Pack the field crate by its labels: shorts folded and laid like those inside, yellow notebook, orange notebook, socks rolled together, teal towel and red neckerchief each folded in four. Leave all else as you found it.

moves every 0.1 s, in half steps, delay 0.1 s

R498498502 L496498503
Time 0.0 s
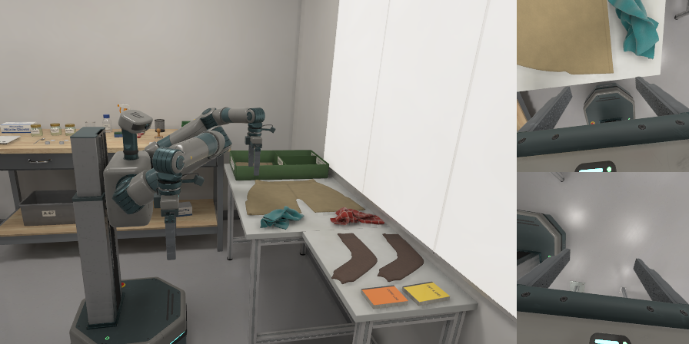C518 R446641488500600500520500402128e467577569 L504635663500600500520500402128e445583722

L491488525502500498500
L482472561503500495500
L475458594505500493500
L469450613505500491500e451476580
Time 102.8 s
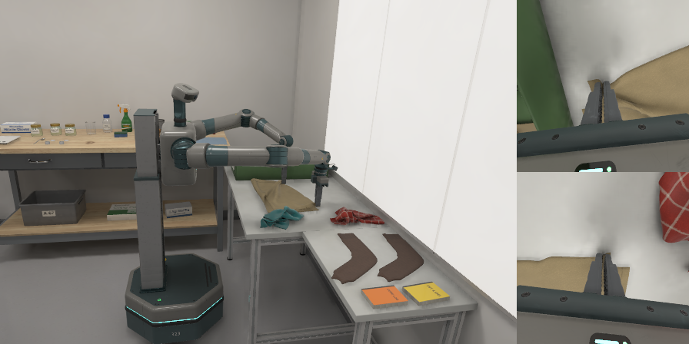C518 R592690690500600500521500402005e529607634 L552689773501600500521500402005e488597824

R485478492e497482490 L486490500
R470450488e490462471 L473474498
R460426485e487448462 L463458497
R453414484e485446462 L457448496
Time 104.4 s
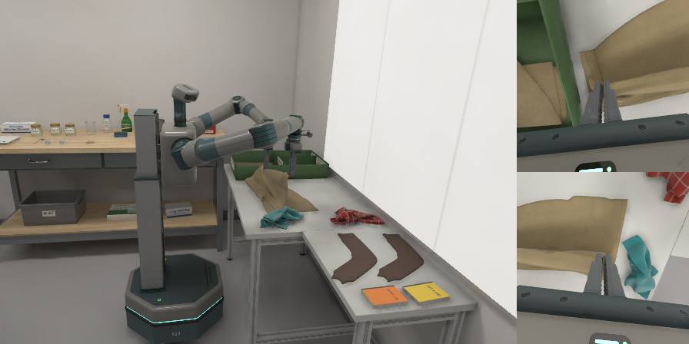C518 R549641680501600501521501402005e510574602 L520663767501600499521499402005e471576836

R404444475 L432474489
R406450475 L432476491
R406452475e463472467 L432476491
R406450475 L432476491
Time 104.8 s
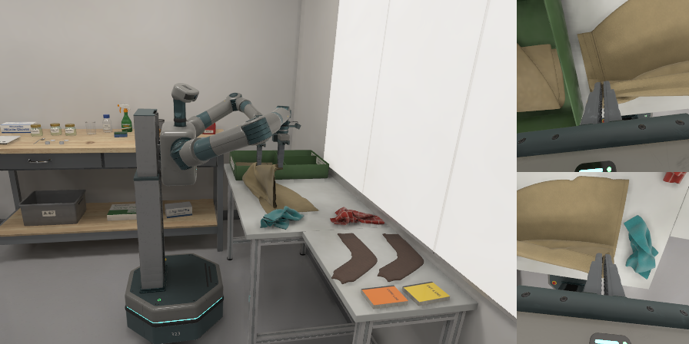C518 R536633677500600501521501402005e505571597 L511659765501600499521499402005e468573837

R406450475498500500500 L432478489
R410454476 L436480491
R435466481 L453486495
L472492500
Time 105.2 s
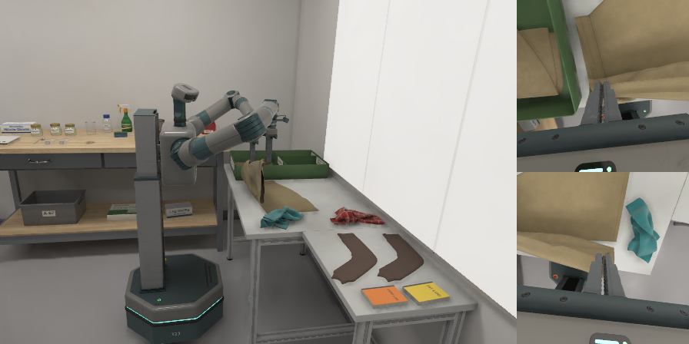C518 R521625674501600501520501402005e498566591 L500655762501600499521499402005e465570839

hold
L495500507
R497496496
hold
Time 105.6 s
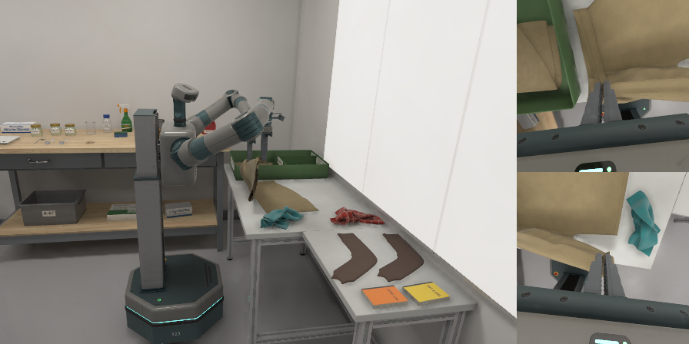C518 R516623673500600501520501402005e497566590 L498654762501600499521499402005e464569839

hold
hold
hold
hold
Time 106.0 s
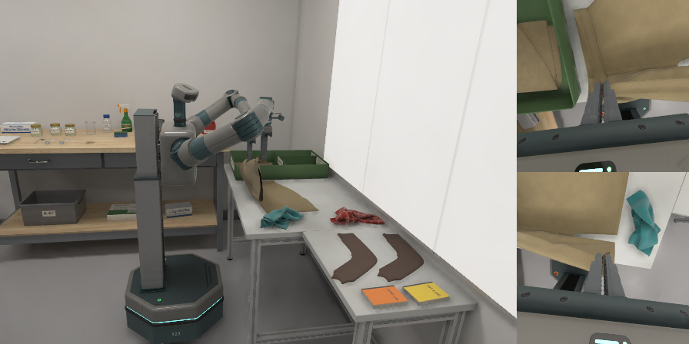C518 R516623673500600501520501402005e497566590 L498654762501600499521499402005e464569839

hold
hold
hold
hold
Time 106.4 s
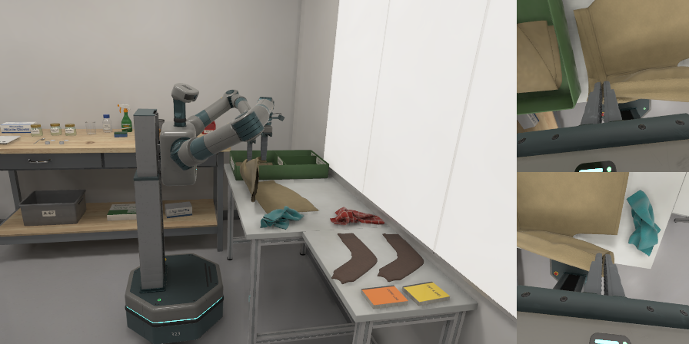C518 R516623673500600501520501402005e497566590 L498654762501600499521499402005e464569839

hold
hold
R510504499 L503506506e505498493
R522514501 L513510506
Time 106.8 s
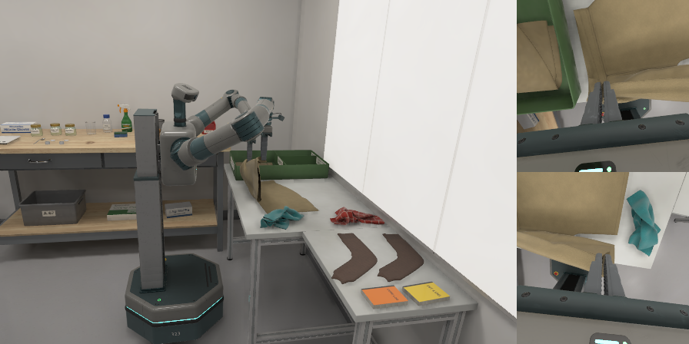C518 R516623673500600501520501402005e497566590 L498654762501600499521499402005e464569839

R533522503 L519514505
R535526503 L523514507
R535528505 L523514507
R535528505e516510514 L521516507
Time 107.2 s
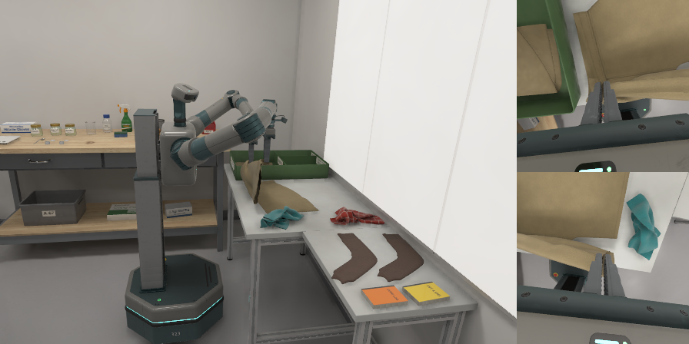C518 R521627674500600501520501402005e500568592 L501656762500600499521499402005e466570838

R537532505 L521518507
R539538505 L521522507
R541544504 L521524507
R543548504 L521524509
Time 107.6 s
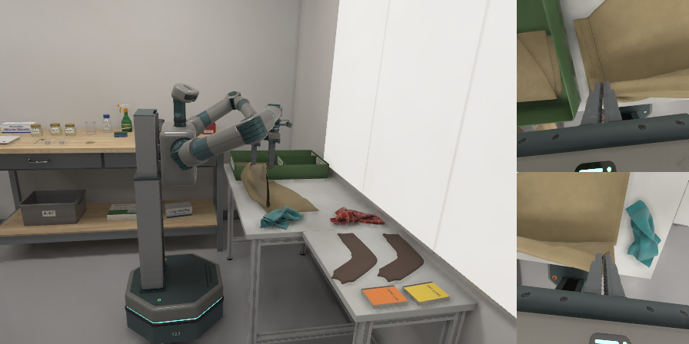C518 R527632675500600500520501402005e502570593 L505659762500600499521499402005e468572837

R543548504 L521524509
R545548504 L521524509
R549550505 L525526509
R554554509 L530528510
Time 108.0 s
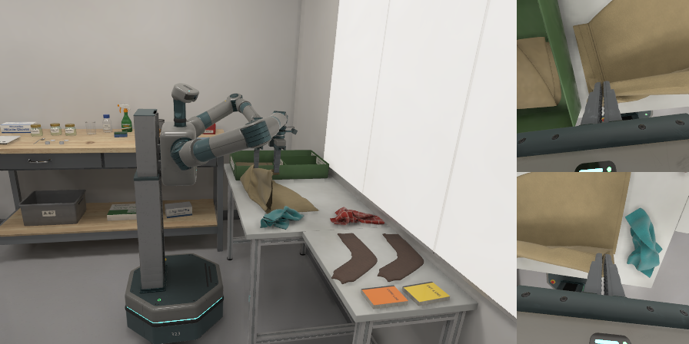C518 R534641676500600500521500402005e505574595 L509663763500600499521499402005e470575837

R560556512 L534530511
R562558513e531528532 L534530511
R562558511e529526532 L534528511
R562558511 L534528511
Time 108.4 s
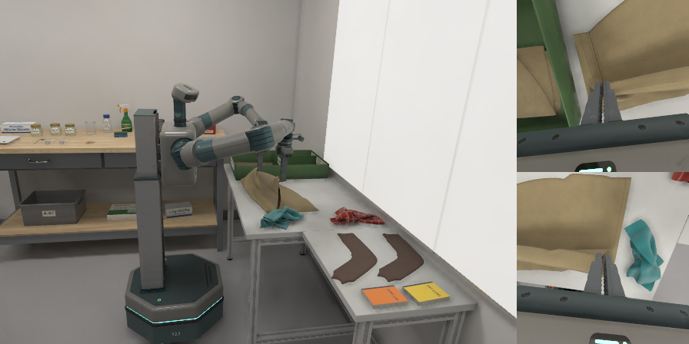C518 R543650677499600500521500402005e510580599 L514668764500600499521499402005e473578836

R562558511 L534528511e519518489
R558554512 L532528512
R544538508 L523520509
R523520503
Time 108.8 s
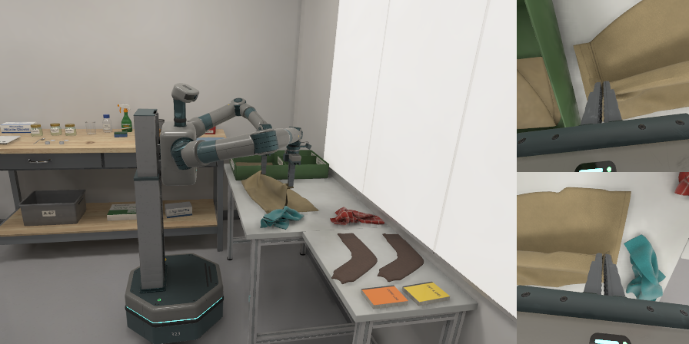C518 R554660679499600500521500402005e515584604 L520673766500600499521499402005e475581835

hold
hold
hold
hold
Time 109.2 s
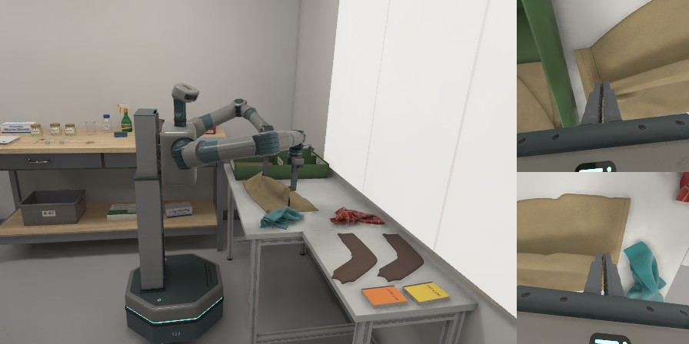C518 R557663680500600500521500402005e516586605 L522674766501600499521499402005e476582834

R523518505 L509508507
R544536510 L521518509
R560552514 L532526512
R567558515 L536530513
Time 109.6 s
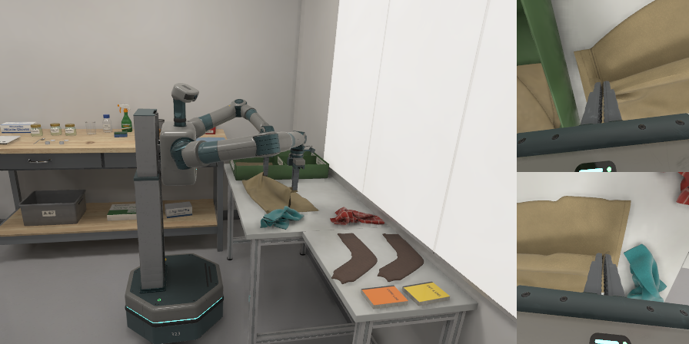C518 R559665681500600500521500402005e517587607 L524675767501600499521499402005e477583834

R569558515 L538528513
R567556515e528536555 L534528511
R560548514 L530524510
R554542513 L526524511
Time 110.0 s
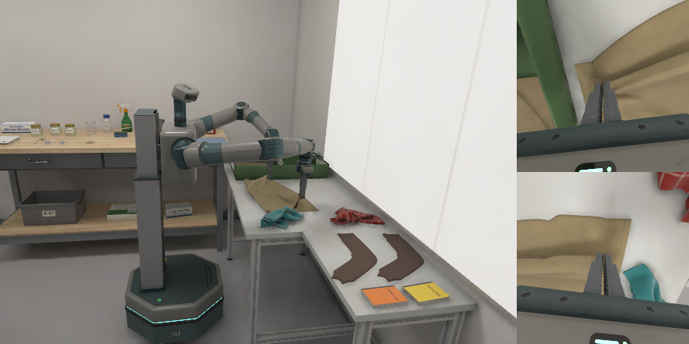C518 R570675683499600500521501402005e522594614 L530680768500600499521499402005e479587832

R548538511 L523522509
R546534510 L521520509
R546534510 L521518509
R544532510500500498540 L519518509502502500540e514512486
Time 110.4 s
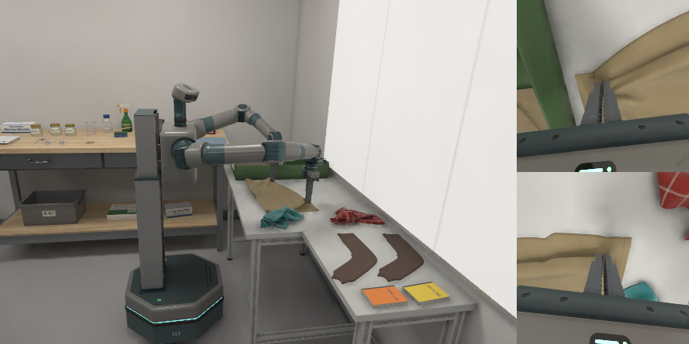C518 R580683686499600500521501402005e526600623 L535684769500600499521499402005e482591831

R531522506
L505506505
R504502501 L500500500500500500500
R498494500 L498494500
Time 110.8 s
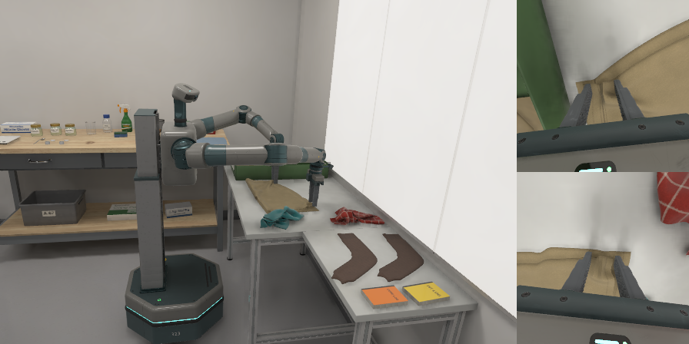C518 R585687687500600500521500402045e527602626 L538687770500600500520500402045e483592830

R498474500 L498474500
R498448500 L500448500
R498428500e497464508 L500428500
R492420501 L494422497
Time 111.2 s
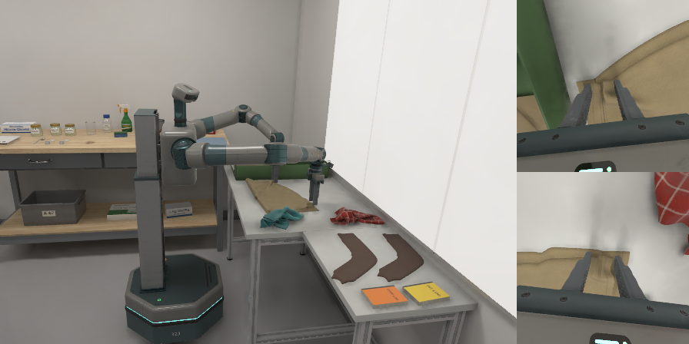C518 R585684687500600500521500402045e526601626 L538683770500600500521500402045e482590830

R464420501 L482420484
R430422504 L466424471e490454489
R406424503 L454422458
R393422503e474446457 L447422453
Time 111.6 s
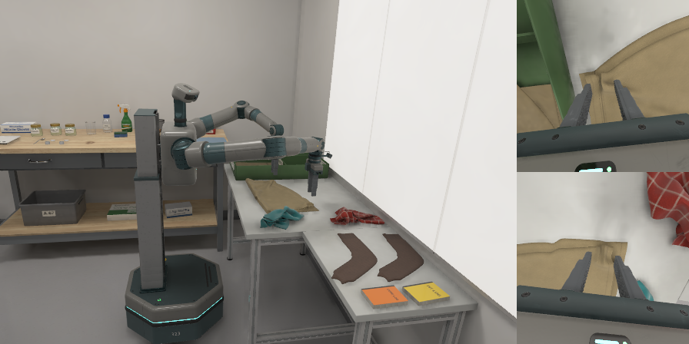C518 R581671687500600500521500402045e524593623 L536671768500600500521499402045e480583830

R391424501e472446459 L447422453
R391424503 L447424453
R392424505 L449424453
R398428504 L449430455
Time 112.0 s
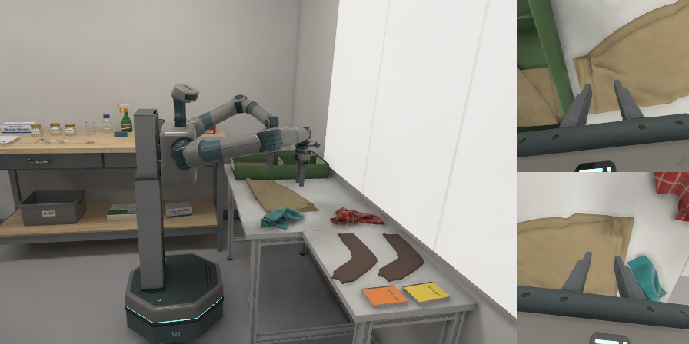C518 R563658688501600500521500402045e519584615 L527658760501600500521500402045e477574828

R426448502 L463450469
R458472502 L479472483
R484490500
hold
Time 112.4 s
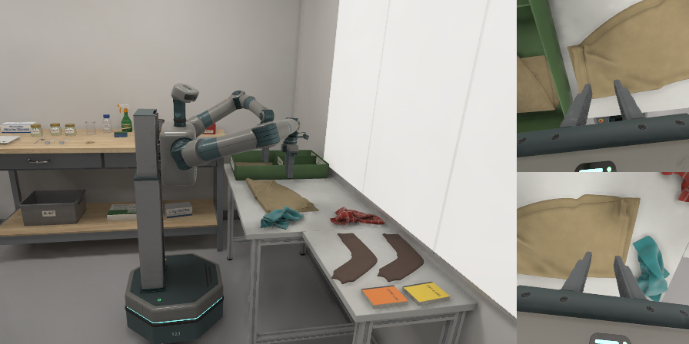C518 R550649689501600500521500402045e515578611 L520649754501600500521500402045e476568826

hold
hold
hold
hold
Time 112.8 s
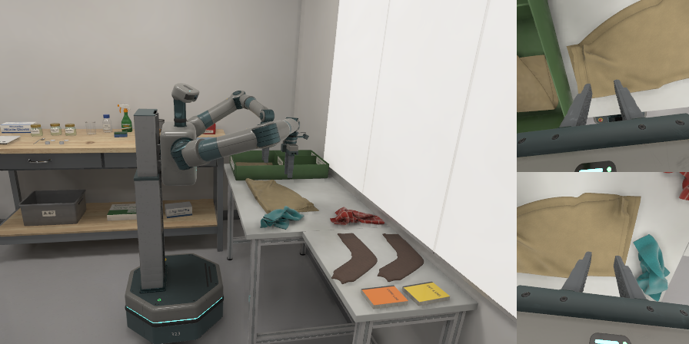C518 R550649689500600500521500402045e515578611 L521649754500600500521500402045e476568826

R496496503 L498498500
hold
hold
L496496501
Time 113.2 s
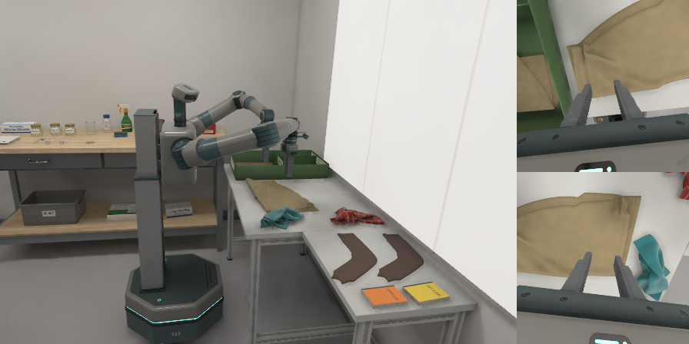C518 R550648689500600500521500402045e515578611 L521649754500600500521500402045e476568826

hold
hold
hold
R503502506500484500525 L495504495500500500525
R508508511500468500500 L492508487
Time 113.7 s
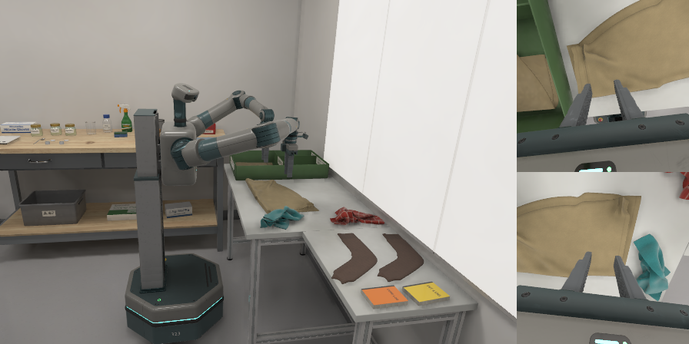C518 R550648689500600500521500402046e515578611 L520648754500600500521500402046e475568826

R510512515500456500500e513512520 L491512481
R510512517500452500500 L489512479
R510512517500452498500 L489512479
R510510517500450498500 L487512478
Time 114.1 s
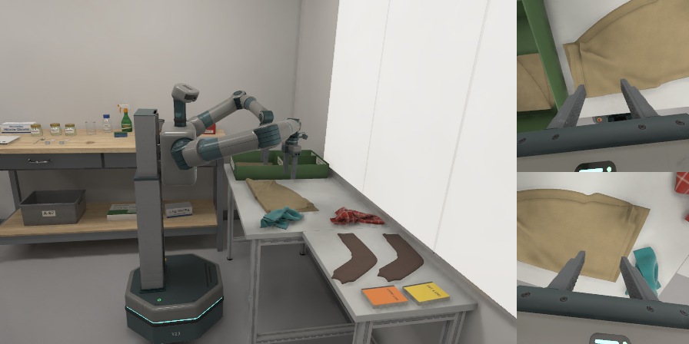C518 R552650691500600500544501410070e517579613 L519650751500600500521500402070e477569824

R510512517500450498500 L489512477
R510512517500450500500 L489512477e512498482
R510512517500452500500 L489512479
R511512519500452500500 L489512479
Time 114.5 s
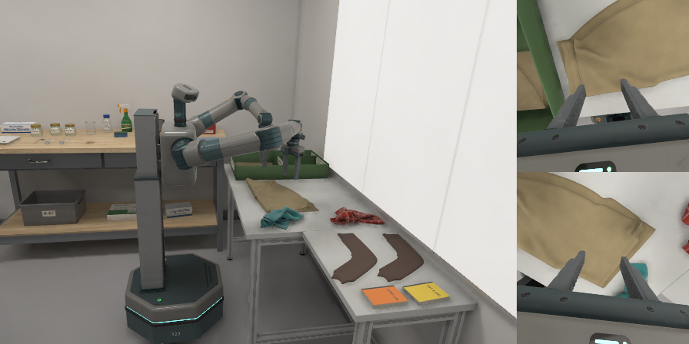C518 R554653694500600500568500426070e519582616 L518653748500600500521500402070e478569822

R510512517500452498500 L489512479
R512512516500450498500 L489512477
R510512517500450500500e512514525 L489512479
R510512517500452500500 L489512479
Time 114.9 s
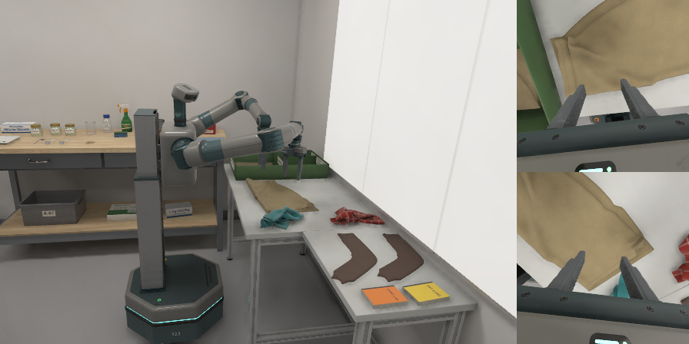C518 R556655697500600500587500451070e521586619 L516655744500600500521500402070e480568819

R511510519500452500500 L489512479
R511510519500452498500 L489512479
R510512517500450498500 L489512477
R510512517500450498500 L489512477
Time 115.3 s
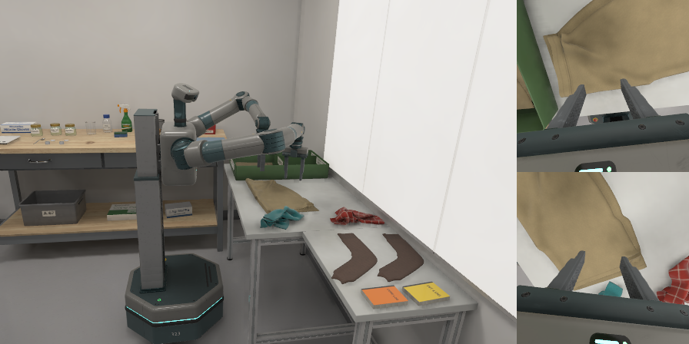C518 R558657700500600500597500474070e523587622 L515657741500600500520500402070e482569817

R510512517500450500500 L489512477
R511510519500452500500e510514525 L487512480
R512512516500452500500e510514525 L487512480
R510512517500452498500e507510521 L489512479
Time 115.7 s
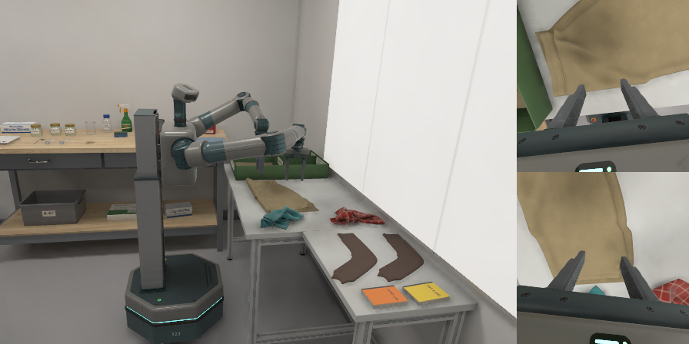C518 R561660703500600500600500506070e524590626 L513660737500600500521500402070e484569813

R506514517500452498500 L493514477
R503514520500452498500 L495516477
R501516520500450500500 L497516476
R499518520500450500500 L499516476
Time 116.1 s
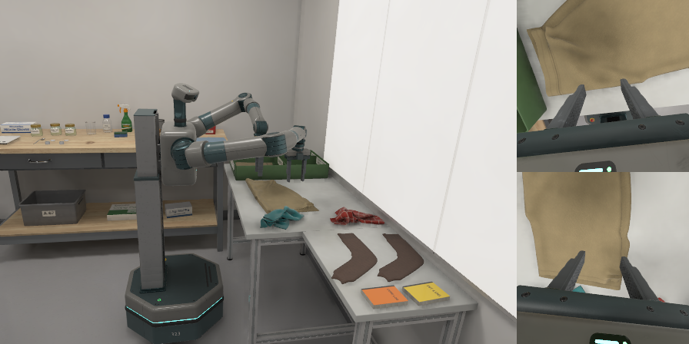C518 R562662706500600500595500530070e525592628 L512662733500600500520500402070e486570811

R499518520500450500500 L499516476
R499516520500452498500 L499518476
R499516520500452500500 L499518476
R499518520500452500500e505512520 L499518476
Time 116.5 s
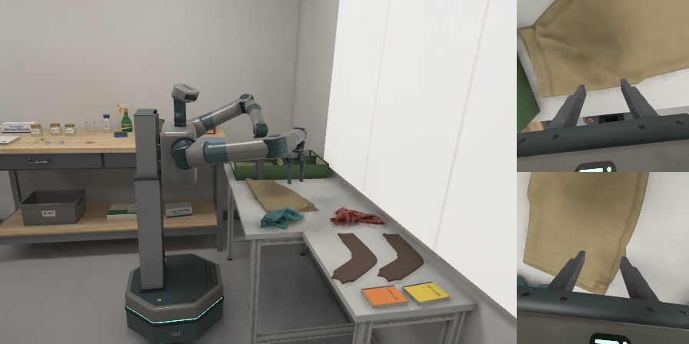C518 R562666709500600500581500559070e527596632 L512666729500600500521500402070e489572806

R501518520500452500500e505514522 L499518476
R501516518500452498500e505512520 L499516476
R499516520500450498500 L499516476
R499516520500450500500 L499516476
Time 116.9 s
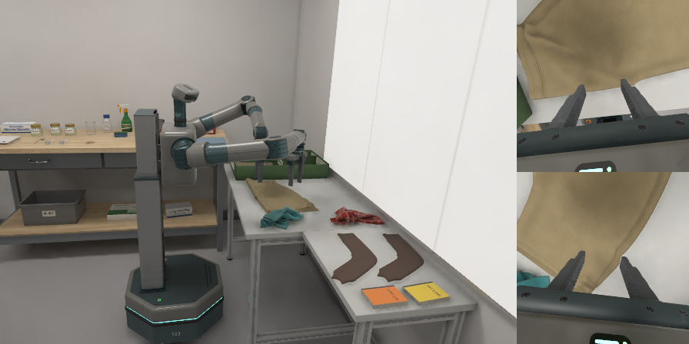C518 R562668712500600500564500577070e527597634 L512669725500600500521500402070e491573803

R499518520500450500500 L499518476
R499518520500452500500 L499518476
R499516520500452500500 L499518476e512508472
R499516520500452500500 L499516476e512508472
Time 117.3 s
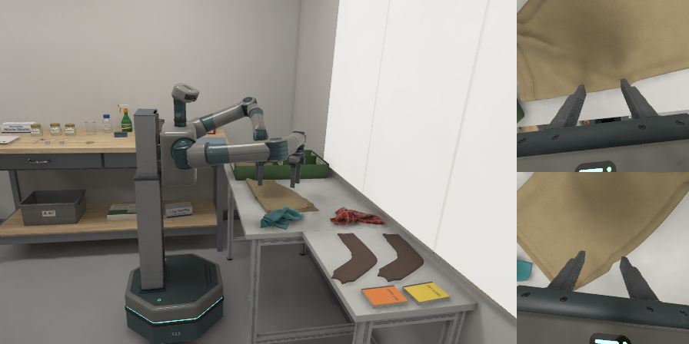C518 R563672716500600500536500593070e529601638 L512672720500600500521500402070e493575798

R499516518500452500500 L499516476
R499516518500452498500 L499518476
R499518520500450498500 L499518476
R499518520500450500500e503516524 L499518476
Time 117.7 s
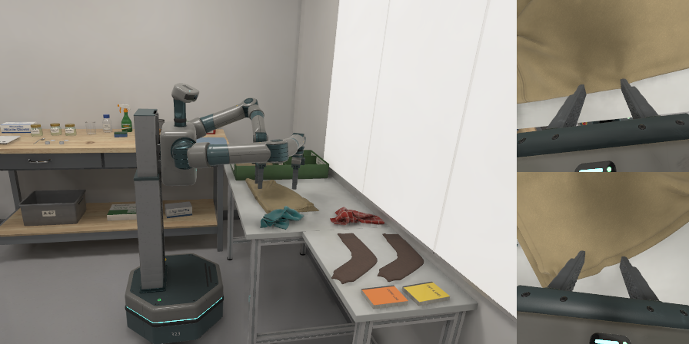C518 R563675718500600500512500599070e529602640 L512675717500600500521500402070e495576795

R499518520500450500500e503514524 L499516476
R501518518500454500500e501512518 L499518478
R500526514502468500500 L498526484
R499536508 L499538490
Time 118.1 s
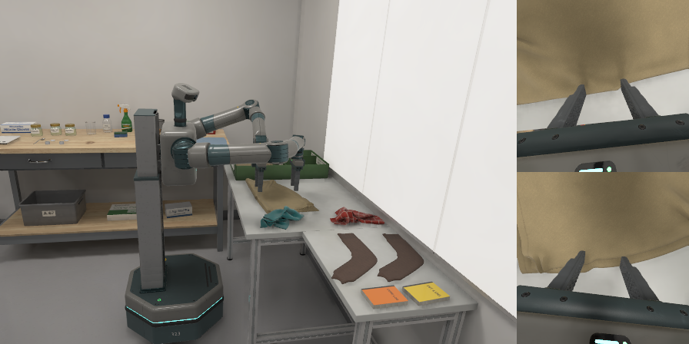C518 R563678722500600500484500599070e530604643 L512678713500600500521500402070e496578790

R499544504500494500500 L500544498
R498546500 L498544500
R496538501 L498538500
R498526500 L498528500
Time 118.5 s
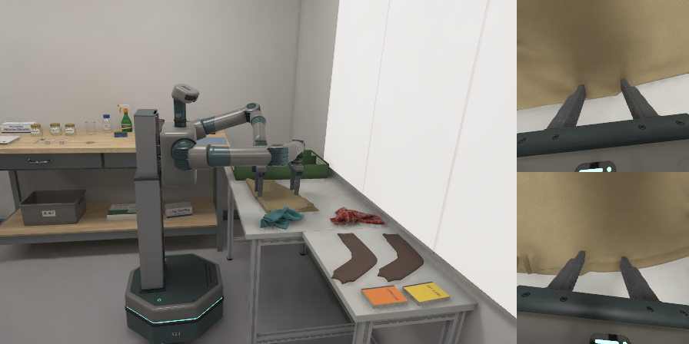C518 R563686722500600500479500598070e530610645 L512686712500600500521500402070e499584789

R498518500 L498520500
R498516500 L498516500
hold
hold
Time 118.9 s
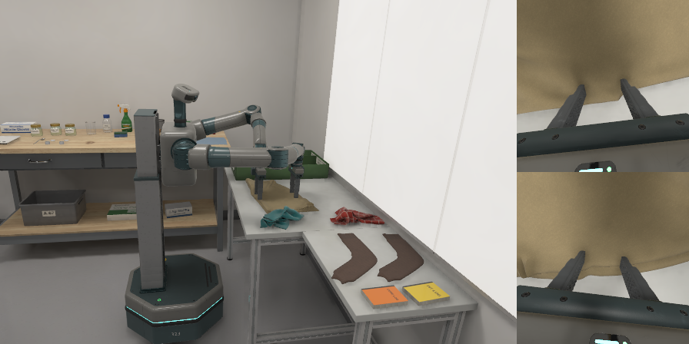C518 R563689722500600500480500598070e530611645 L512689712500600500521500402070e499585788

R498500500
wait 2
R498500500500500500490 L498504500500500500490
R498500500500500500490 L498504500500500500490
R498500500500500500490 L498504500500500500490
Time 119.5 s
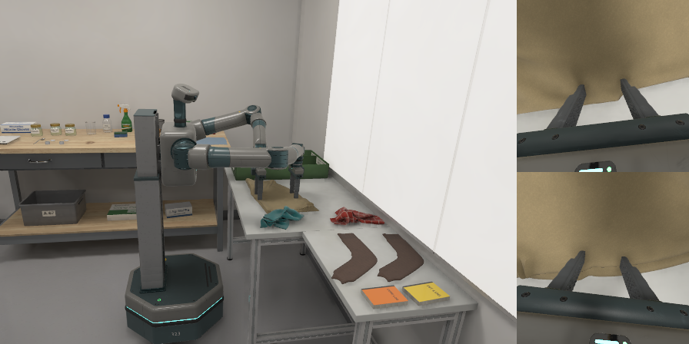C518 R563689722500600500480500598070e530612645 L512689712500600500521500402060e499586788

L496504501500500500496
Le502500500
hold
R498500500500500500496
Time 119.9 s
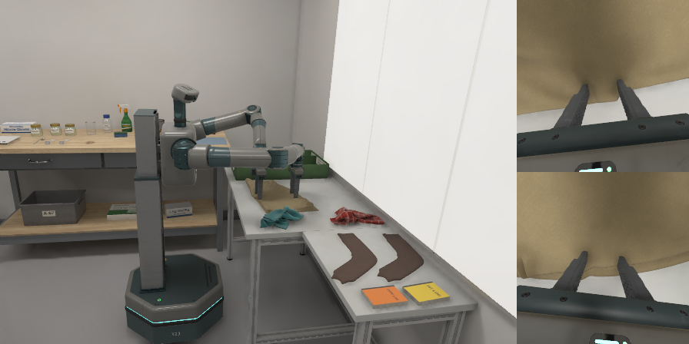C518 R563689722500600500480500598060e530612645 L512689712500600500521500402056e499585788

hold
hold
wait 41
R498500500500500500490 L498504502498500500490
R498500500500500500490 L498504502498500500490
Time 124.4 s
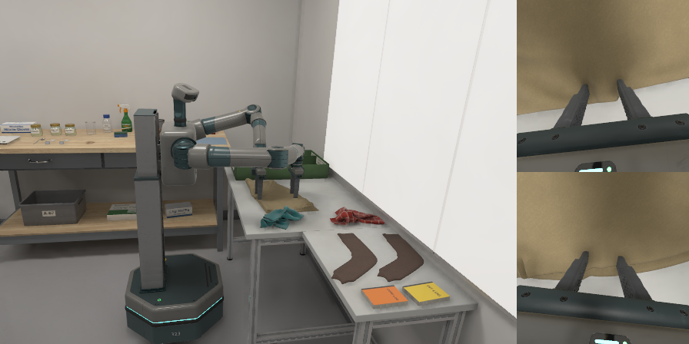C518 R563689722500600500480500598054e530611645 L512689712500600501521500402056e499585787

R498500500500500500496 L498504500498500500496
hold
R498500500500500500497 L498504500500500500497
hold
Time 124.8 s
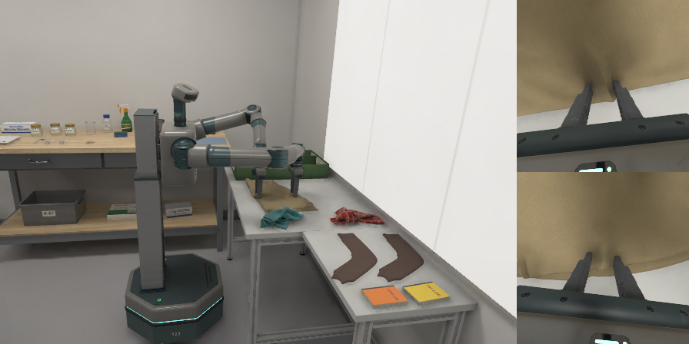C518 R563689722500600500480500598040e530611645 L513689712500600500520500402040e499585788

R498500500500500498490 L496504501500500500490
R498500500500500498490 L496504501500500500490
R498500500500500500497 L496504501500500500497
hold
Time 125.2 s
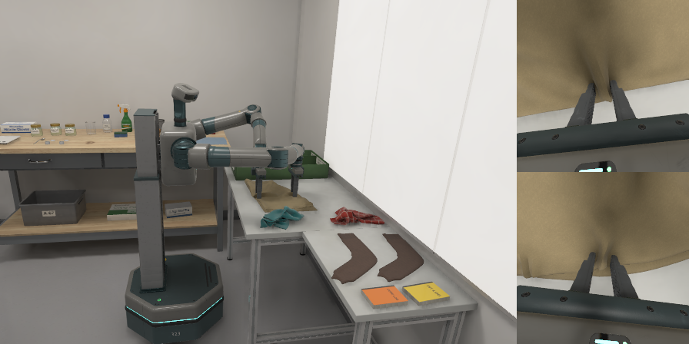C518 R563689722500600500480500598027e530611645 L512689712500600500520500402028e499585788

R498500500500500500490 L498504500500500500490
R498500500500500500490 L498504500500500500490
R498500500500500500497 L498504500500500500496
hold
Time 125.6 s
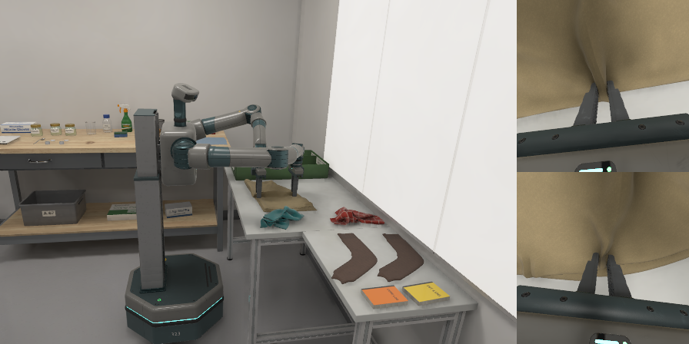C518 R563689722500600500480500598015e530611645 L512689712500600500520500402018e499585787

R498500502500500500497 L496504503498500500497
hold
R498500502500500500494 L496504503500500500493
R498500500502500500494 L496504503500500500493
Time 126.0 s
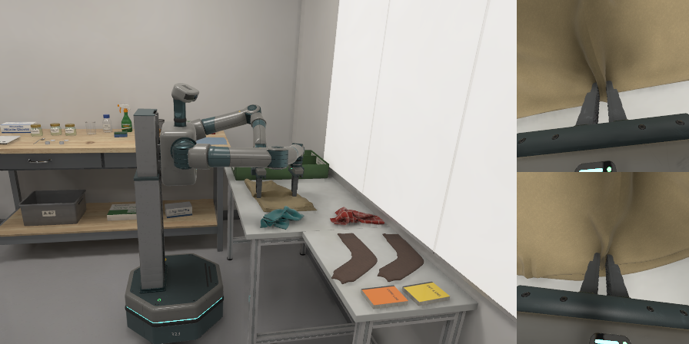C518 R563689722500600500480500598005e530611645 L513689712500600500520500402011e499585788

L496504503500500500495
R500500500 L496504503500500500495
L496504503500500500495
L496504503500500500495
hold
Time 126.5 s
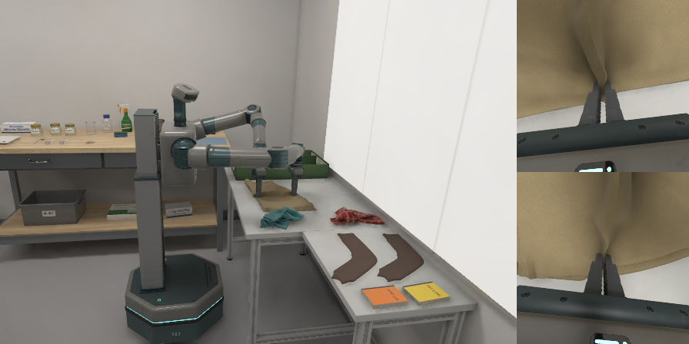C518 R563689722500600500480500598004e530611644 L513689712500600499520499402009e499585788

hold
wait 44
R498486500 L496490503
R498472500 L496476503
R498458500 L498462502
